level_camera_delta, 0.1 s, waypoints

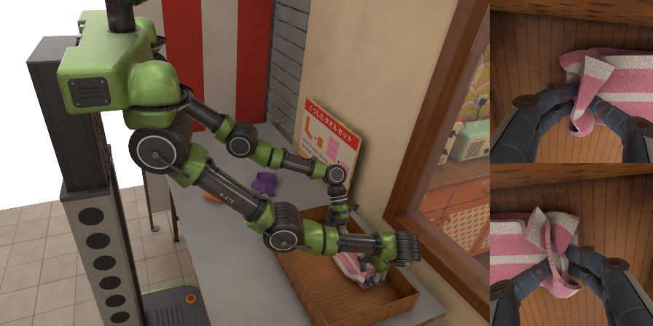R 431 897 699, 0 100 0, 35 0 -94, 4, tips 0 -22 144, 12 -1 145, -12 0 145. L 360 896 893, 0 100 0, 34 0 -94, 3, tips 0 21 144, 12 1 145, -12 1 144. Base. Camera 1713, 2 55 83, 100 -4 0

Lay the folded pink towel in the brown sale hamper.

R500500500500500500496t500526488i500480488m500482489 L500501501501500498497t500473487i500518489m500516490 B500500500
